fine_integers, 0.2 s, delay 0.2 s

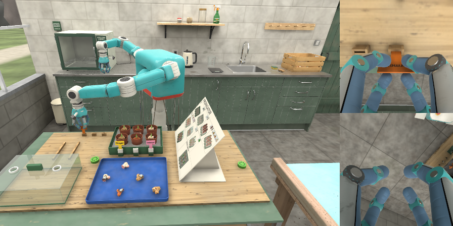R 328 -393 246, -1 0 -100, 58 81 -1, 30, tips 0 -22 123, 22 0 124, 0 22 123, -22 0 123. L 604 205 82, -1 0 -100, 94 35 -1, 22, tips 0 18 123, 18 0 123, 0 -17 123, -18 0 123. Base. Camera 626 1356 692, -42 -79 -45, -88 47 2
32835,-39343,24556,-9557,-29874,64,2982,0,-2167,12285,2166,0,12351,0,2155,12326,-2161,0,12299,60399,20477,8216,-17819,-25814,61,2182,0,1802,12285,1834,0,12297,0,-1720,12336,-1758,0,12325,0,0,0

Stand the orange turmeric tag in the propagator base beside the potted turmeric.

32802,-39351,24566,-9560,-29880,62,2966,0,-2175,12284,2176,0,12347,0,2165,12322,-2110,0,12306,60369,20475,7510,-17834,-25816,48,811,0,1169,12288,1067,0,12311,0,-861,12351,-961,0,12338,22,1,-7
